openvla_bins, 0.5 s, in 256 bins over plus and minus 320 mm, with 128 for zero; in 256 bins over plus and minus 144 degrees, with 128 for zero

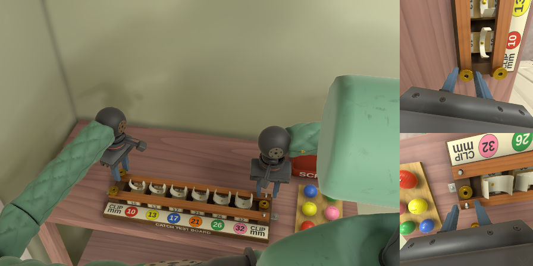R 200 179 1224, 1 74 67, -99 -8 11, 37. L -248 124 1293, 2 74 67, -45 60 -66, 37. Base. Camera 1022, -1 -74 -67

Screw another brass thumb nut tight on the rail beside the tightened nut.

128 128 128 127 93 97 43 128 128 128 127 93 97 45 128 128 128
